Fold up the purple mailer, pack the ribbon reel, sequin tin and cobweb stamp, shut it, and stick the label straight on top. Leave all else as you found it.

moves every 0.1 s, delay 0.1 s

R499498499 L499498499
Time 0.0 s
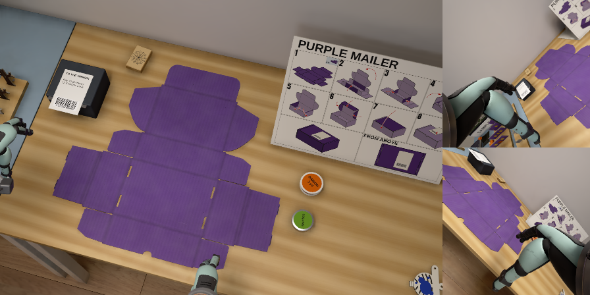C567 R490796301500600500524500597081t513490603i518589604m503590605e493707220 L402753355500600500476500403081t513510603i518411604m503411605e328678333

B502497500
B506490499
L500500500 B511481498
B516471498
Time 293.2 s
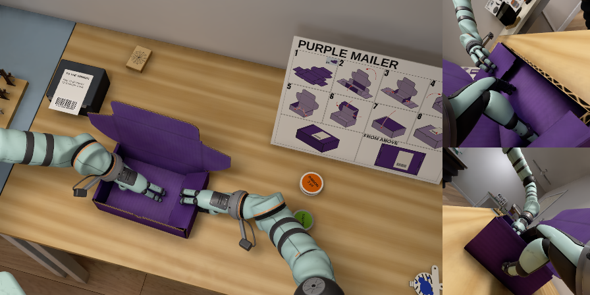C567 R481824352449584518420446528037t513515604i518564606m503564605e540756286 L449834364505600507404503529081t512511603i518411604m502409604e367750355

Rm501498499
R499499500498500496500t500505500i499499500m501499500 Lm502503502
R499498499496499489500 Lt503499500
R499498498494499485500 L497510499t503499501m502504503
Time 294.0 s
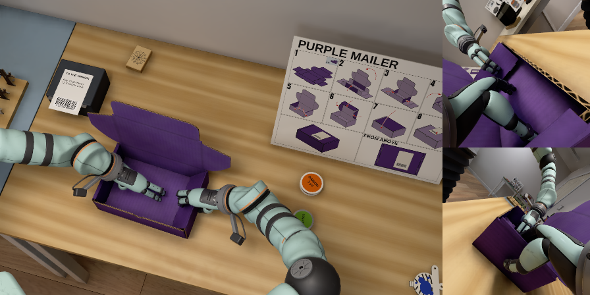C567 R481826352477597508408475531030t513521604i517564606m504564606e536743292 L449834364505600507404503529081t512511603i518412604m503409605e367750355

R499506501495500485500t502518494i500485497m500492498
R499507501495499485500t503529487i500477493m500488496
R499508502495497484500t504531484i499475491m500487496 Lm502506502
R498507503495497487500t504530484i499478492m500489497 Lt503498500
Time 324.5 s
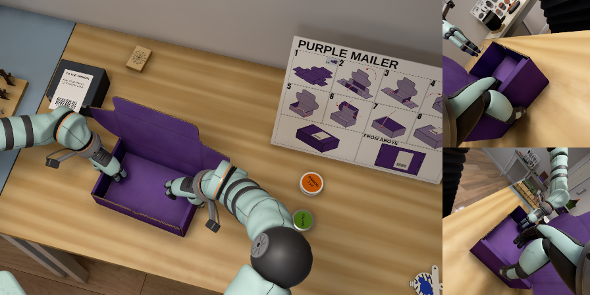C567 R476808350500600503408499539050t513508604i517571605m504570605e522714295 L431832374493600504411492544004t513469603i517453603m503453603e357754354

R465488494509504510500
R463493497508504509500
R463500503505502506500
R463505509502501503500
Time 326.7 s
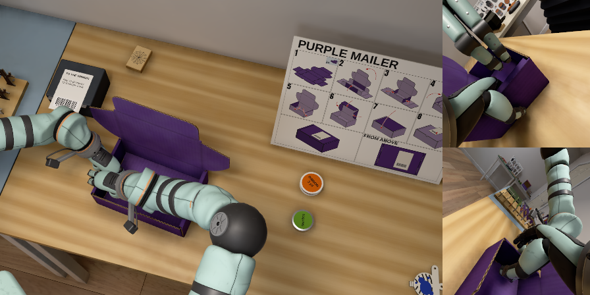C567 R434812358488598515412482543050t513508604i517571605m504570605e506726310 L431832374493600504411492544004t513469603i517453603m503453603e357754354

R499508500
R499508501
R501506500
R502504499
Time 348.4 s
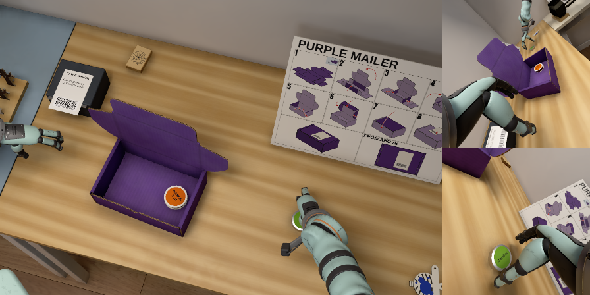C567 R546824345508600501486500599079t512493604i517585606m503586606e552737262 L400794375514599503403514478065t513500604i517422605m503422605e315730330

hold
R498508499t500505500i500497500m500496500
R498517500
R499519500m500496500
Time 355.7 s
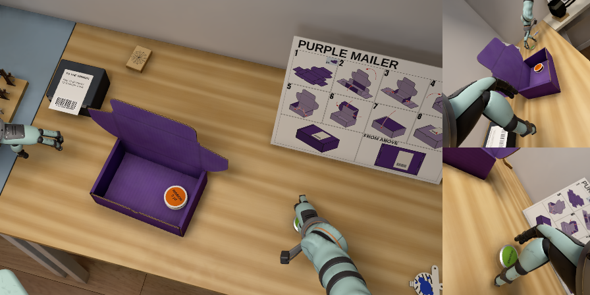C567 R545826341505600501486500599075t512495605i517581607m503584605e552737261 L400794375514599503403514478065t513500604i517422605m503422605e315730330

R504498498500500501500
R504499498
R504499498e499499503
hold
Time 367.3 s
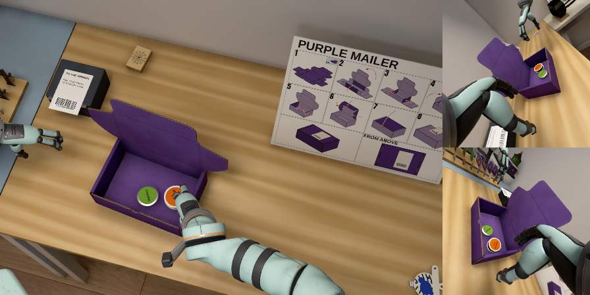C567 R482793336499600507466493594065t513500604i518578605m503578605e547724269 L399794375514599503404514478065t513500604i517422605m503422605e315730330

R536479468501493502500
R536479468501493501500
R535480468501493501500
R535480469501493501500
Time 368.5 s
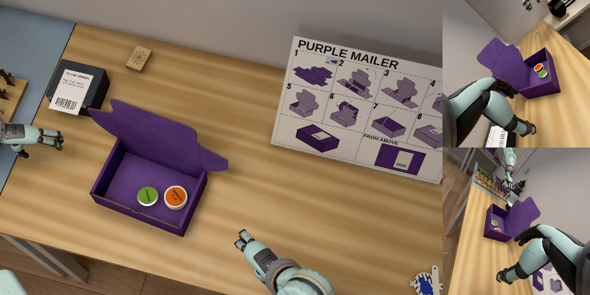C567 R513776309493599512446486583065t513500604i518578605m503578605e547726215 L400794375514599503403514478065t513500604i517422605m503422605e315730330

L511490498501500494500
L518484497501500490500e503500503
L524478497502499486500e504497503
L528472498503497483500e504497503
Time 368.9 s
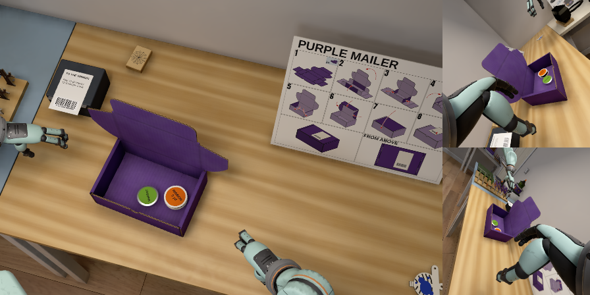C567 R513775309493599512446486583065t513500604i518578605m503578605e547725215 L405790374523597504405523478065t513500604i517422605m503422605e315730330

L530467499503494481500e504497503
L529464501502492480500e505498504
L526463505502489480500e506497504
L521466508501484483500e505498504
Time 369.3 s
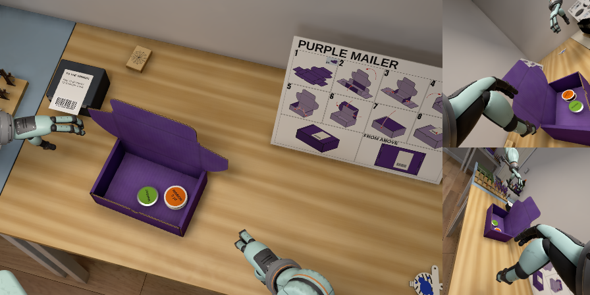C567 R513776309493599512446486583065t513500604i518578605m503578605e548726215 L420774375551585512420552471066t513500604i517422605m503422605e318727332

L515471511500481487500
L508478510498479491500e505498504
L501488509496478497500e506497504
L495499506494478504500e506495504
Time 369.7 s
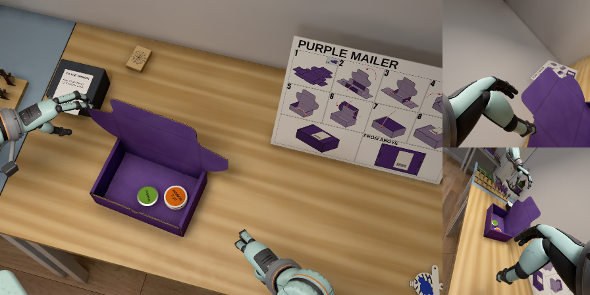C567 R513776309493599512446486583065t513500604i518578605m503578605e548725215 L426763380559577525439563452066t513500604i517422605m503422605e319726333

L489509501492479510500e506496504
L485516494490482514500e505494503
L482521486489486518500e506494503
L480521481489490521500e506494503
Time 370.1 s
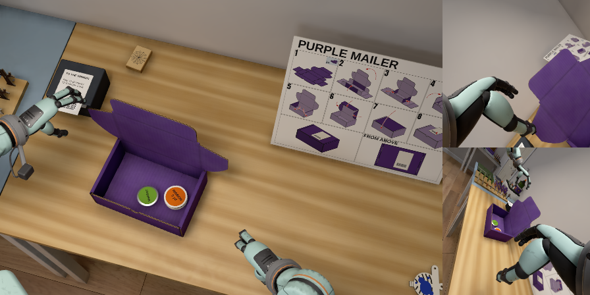C567 R513776309493599512446486583065t513500604i518578605m503578605e547726215 L420769380536588530451545425066t513500604i517422605m503422605e322723334

L479520477489493522500e506495503
L479518476489496521500e507496503
L481515476489498519500e504495502
L484510479491500516500e505495502
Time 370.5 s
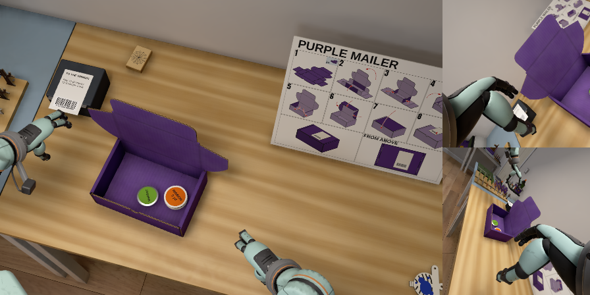C567 R513776309493599512446486583065t513500604i518578605m503578605e548726215 L410778370504599516449516416066t513500604i517422605m503422605e324721335

L487506484494501513500e504497502
L492503489496501508500e503499502
L496501494498500504500
hold
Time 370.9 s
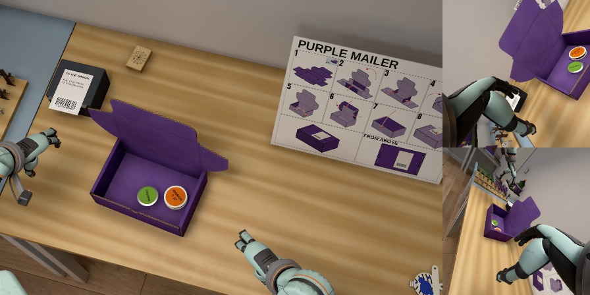C567 R513776309493599512446486583065t513500604i518578605m503578605e548726215 L405781364489599508446501416066t513500604i517422605m503422605e324720335

hold
hold
B504504498
B513513493
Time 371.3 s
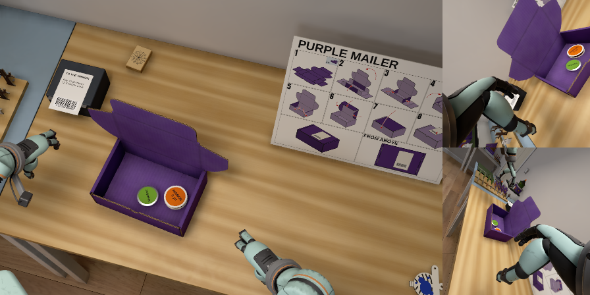C567 R513775309493599512446486583065t513500604i518578605m503578605e547726216 L405781364488599508447500415066t513500604i517422605m503422605e325720336

B523523488
B530529484
B532531483
B528528486
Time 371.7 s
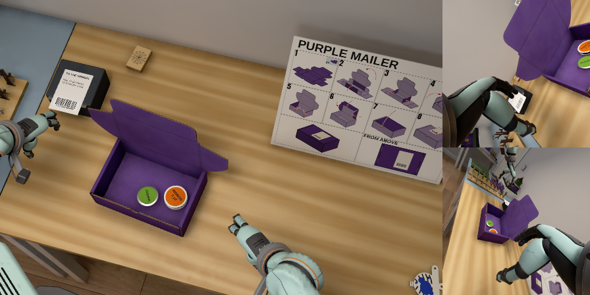C567 R509775319493599512450486585065t513500604i518578605m503578605e541725223 L403781378488599508443500418066t513500604i517422605m503422605e322720350

B519518491
hold
hold
hold
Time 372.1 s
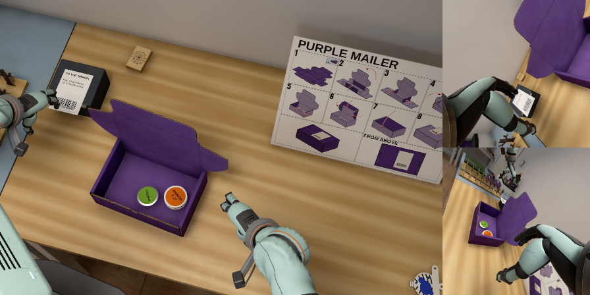C567 R506776326494599512451487586065t513500604i518578605m503578605e535726229 L402782388489599508442500419066t513500604i517422605m503422605e321720363

hold
hold
hold
hold
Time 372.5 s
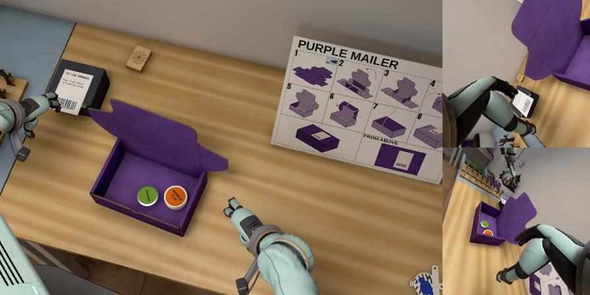C567 R507776326493599512452487586065t513500604i518578605m503578605e536725230 L403782387488599508442500419066t513500604i517422605m503422605e321720363

hold
hold
hold
R499500500 L499501500
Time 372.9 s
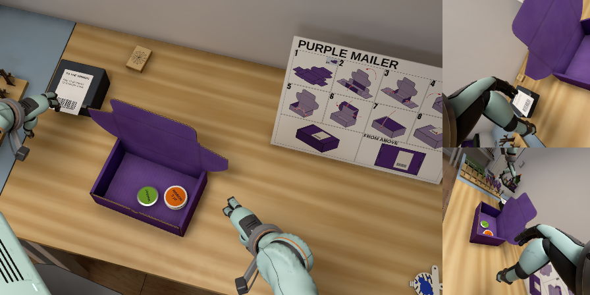C567 R507775325493599512451486586065t513500604i518578605m503578605e536726229 L403781386489599509442500419066t513500604i517422605m503422605e321720363

R499507502e500502503 L499508501e500515505
R500515501499500500500e499508504 L500516501499500500500e498531508
R500522501e498514504 L500522501e498538509
R499524500e497516503 L499524500e498539509
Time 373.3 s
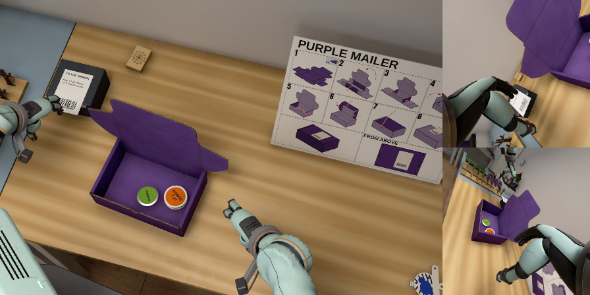C567 R507781325493599511452487587065t513500604i518578605m503578605e535727230 L403787387488599508442499419066t513500604i517422605m503422605e321727365

R499523499e497515502 L499524499e499537509
R499518498e496513501 L499519498e499531508
R498513497e494512500 L499513498e499528506
R498506497501500500500e492510499 L498506498e499524505
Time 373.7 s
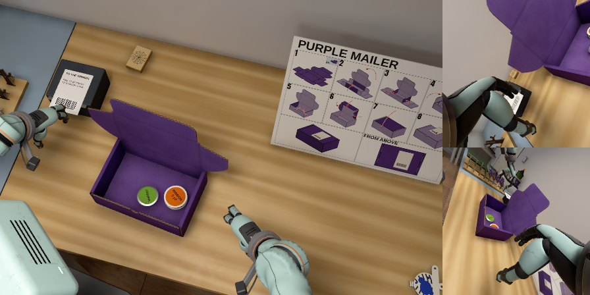C567 R507791325493599511452487587065t513500604i518578605m503578605e534733231 L403797387488599508442499419066t513500604i517422605m503422605e320743369

Re495503499 L499499498501500500500e499513502
hold
R500498498 L499498498
hold
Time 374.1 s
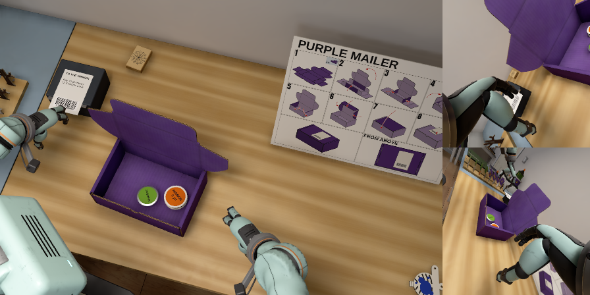C567 R507792325494599512452486586065t513500604i518578605m503578605e531735230 L403798387489599509442500419066t513500604i517422605m503422605e319749370

hold
L510502521499497499500t500505500i501495500m500495500
L520505541499494498500t500510499i500492500m500489500
L523506547499493499500t500510499i500492499
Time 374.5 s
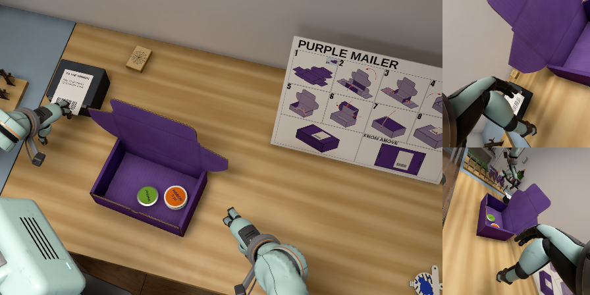C567 R507792325493599512452486586065t513500604i518578605m503578605e531735230 L406798393489599507444500417071t513502604i518419606m503419605e321750371

L523505547500493499500i500494499m500493500
L523504546501494498500
L522504546500494498500
L523505546500494498500
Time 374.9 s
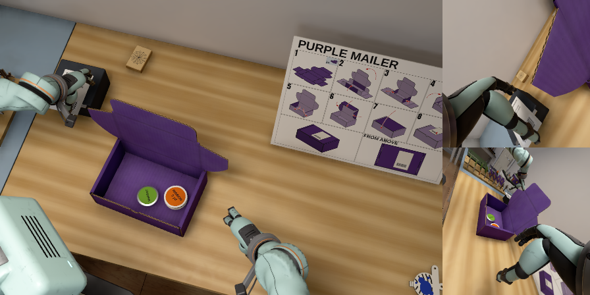C567 R507792325493599512452486586065t513500604i518578605m503578605e531735230 L416801414490599504453499412081t513511603i518412605m503410605e333756380

L524507546501494498500
L525510544501495498500
L527513542
L527515539
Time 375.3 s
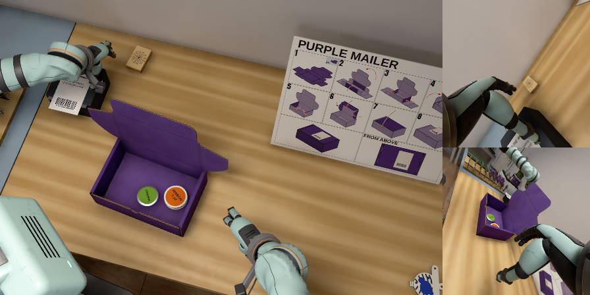C567 R507792325493599512452486586065t513500604i518578605m503578605e531735230 L429806436492600502460498408081t513511603i518412605m503410605e354763386

L527518537
L525521533
L521524528
L516527524
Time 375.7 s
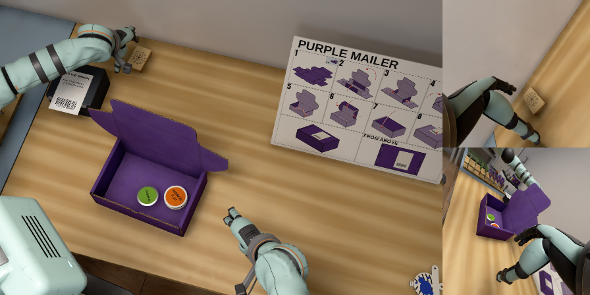C567 R507792325493599512452486586065t513500604i518578605m503578605e531735230 L439815450492600501460498408081t513511603i518412605m503410605e369769387

L512528519
L506517510502499500500
hold
L498499499
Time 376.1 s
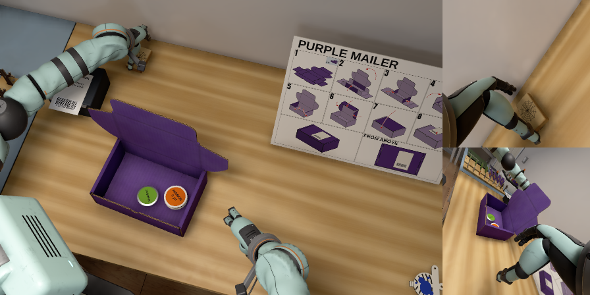C567 R507792325493599512452486586065t513500604i518578605m503578605e531735230 L444824457492600503461499408081t513511603i518412605m503410605e384774384

hold
hold
hold
L499507499
L498515498
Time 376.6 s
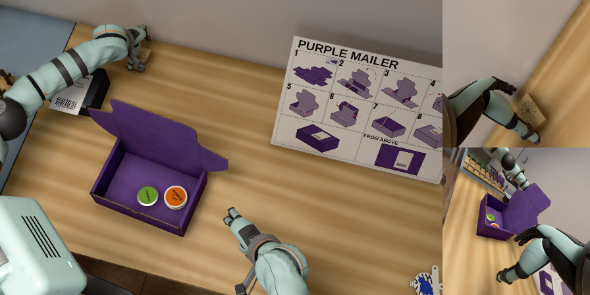C567 R507792325493599512452486586065t513500604i518578605m503578605e531735230 L444825457492600503461500408081t513511603i518412605m503410605e384775384

L497518498501500499500
L497517498
L497510498
hold
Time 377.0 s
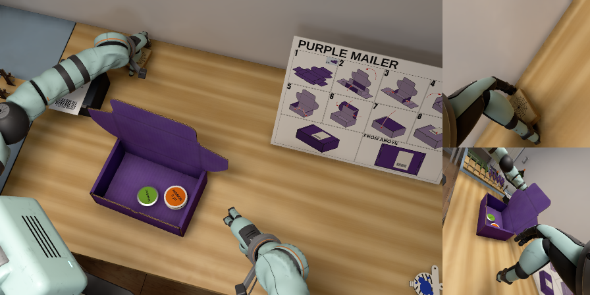C567 R507792325493599512452486586065t513500604i518578605m503578605e531735230 L444833457492600504461500408081t513511603i518412605m503410605e384779383

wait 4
L498498499
hold
L498498499
hold
hold
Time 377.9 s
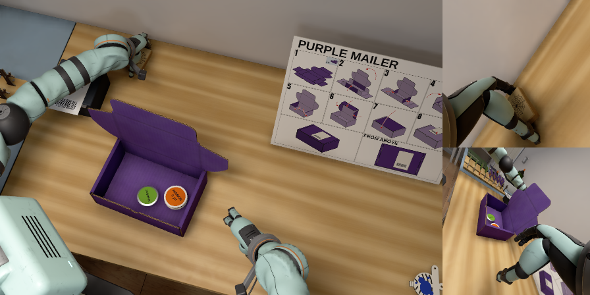C567 R507792325493599512452486586065t513500604i518578605m503578605e531735230 L443833457492600504461501408081t513511603i518412605m503410605e384779383

Lt500497501i500503501m500503500
Lt500495501i500505501m500505500
Li500505501
Lt500495501i500503500m500505500
Lt500494500i500495498m500505500
Lt500499500m500505500
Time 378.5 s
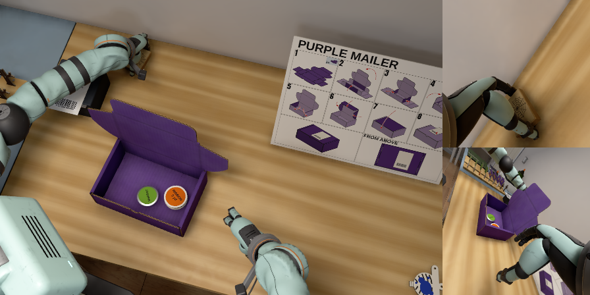C567 R507792325493599512452486586065t513500604i518578605m503578605e531735230 L443833457492600504461501408076t513506604i517419607m503415605e384779383

Lm500505500
Lm500505500
Lm500505500
Lm500505500
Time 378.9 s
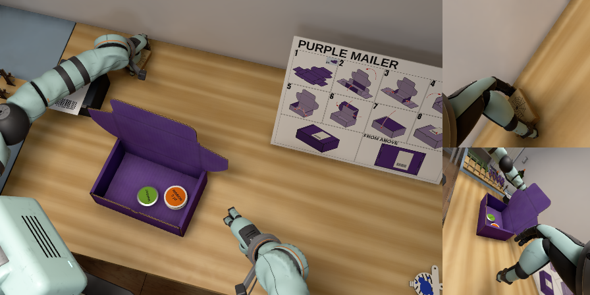C567 R507792325493599512452486586065t513500604i518578605m503578605e531735230 L443833457492600504461501408073t513505604i517416606m503422605e384779383

Lt499498500m501500500
Lt500490502i500501501m500502500
Lt500481502i500507502m500504500
Lt501477501i500511502m500508499
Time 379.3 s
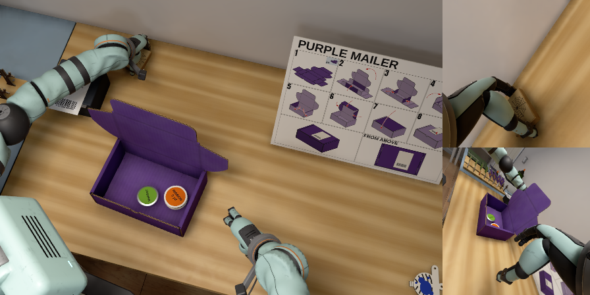C567 R507792325493599512452486586065t513500604i518578605m503578605e531735230 L443833457492600504461501408070t513502605i517417606m503423605e384779383

Lm500510499
Lt500482500m500511499
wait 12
L498490499
L498480499
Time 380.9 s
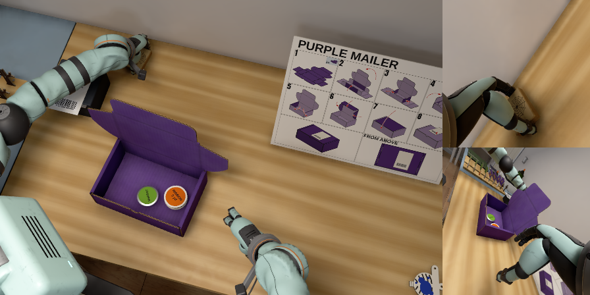C567 R507792325493599512452486586065t513500604i518578605m503578605e531735230 L443833457492600504461500408066t513500605i517420607m503422605e384779383

L498476498e499486502
L499478498e500487502
L498486498
L499494498
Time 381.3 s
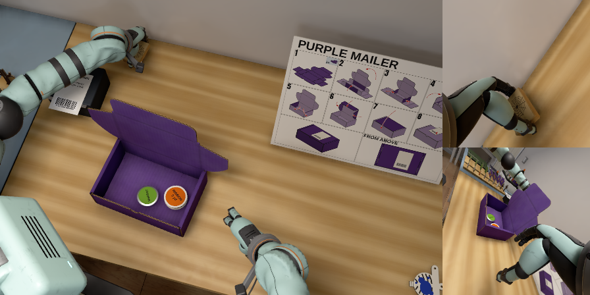C567 R507792325493599512452486586065t513500604i518578605m503578605e531735230 L443824457492600504461501408066t513500605i517420607m503422605e382774384

hold
hold
L491482488
L483466476
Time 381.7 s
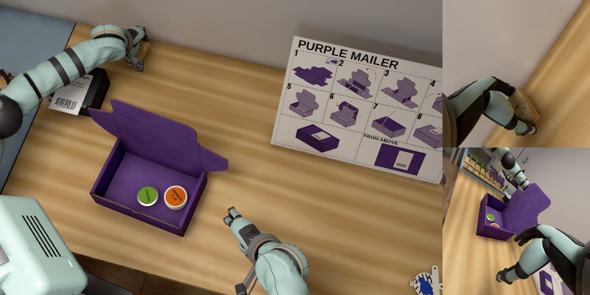C567 R507793325493599512452486586065t513500604i518578605m503578605e531735230 L442821455492600504461501408066t514500605i517420607m503422605e377772385

L478464469
L476470466
L474477463t499482500m501511499
L472483461
